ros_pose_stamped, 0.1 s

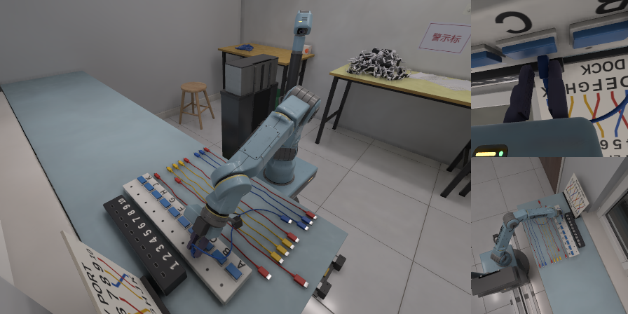R 219 -638 47, 0 -61 -79, 100 1 0, 19. Base. Camera 478 -782 555, -55 58 -60, 72 70 2
pose: {position: {x: 0.2189, y: -0.6382, z: 0.0468}, orientation: {x: 0.668, y: 0.672, z: -0.227, w: 0.227}}
gripper: {position: 0.0189}
base: {forward: 0.0000, left: 0.0000, turn_left: 0.000}

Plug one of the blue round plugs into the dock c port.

pose: {position: {x: 0.2195, y: -0.6342, z: 0.0498}, orientation: {x: 0.668, y: 0.671, z: -0.228, w: 0.227}}
gripper: {position: 0.0258}
base: {forward: -0.0001, left: 0.0000, turn_left: 0.000}
